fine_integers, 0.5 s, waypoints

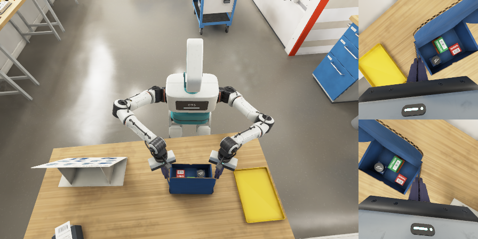R 562 -143 987, 26 9 -96, 41 -91 3, 2. L 557 137 987, 27 -7 -96, -37 -93 -3, 2. Base. Camera 823 -41 1960, -54 -3 -84, -3 100 -2
56165,-14261,98741,-30139,-6510,-4309,180,55723,13654,98733,30320,-5845,4339,180,0,0,0

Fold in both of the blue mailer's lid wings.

54001,-11787,97492,-30641,390,-6863,34,53589,11216,97484,30587,787,6924,10,-2,-3,0
